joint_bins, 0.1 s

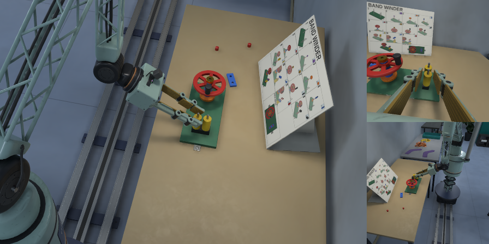R joints -43 53 136 -110 62 10, 656 201 96, 73 -45 -51, -52 -85 0, 40. Torso joints 157. Base. Camera 199 -626 1331, 27 53 -80, 93 -36 7

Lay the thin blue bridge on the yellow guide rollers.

128 123 129 130 127 124 58 128 128 128 128
